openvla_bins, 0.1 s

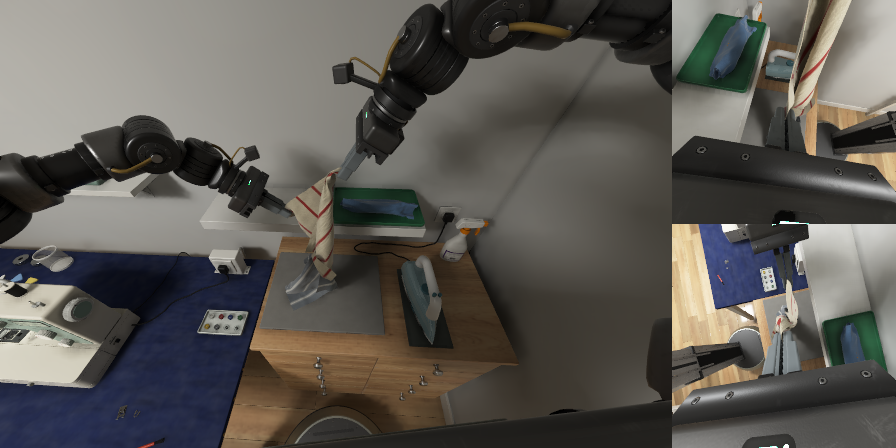R 17 -100 425, -48 55 68, 6 -76 65, 2. L -123 -32 553, 76 45 46, -6 76 -65, 2. Base. Head -5 45. Camera 1646, 0 -71 -71

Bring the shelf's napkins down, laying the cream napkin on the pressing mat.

131 130 129 129 131 124 7 125 126 123 130 122 132 7 128 128 128 128 128
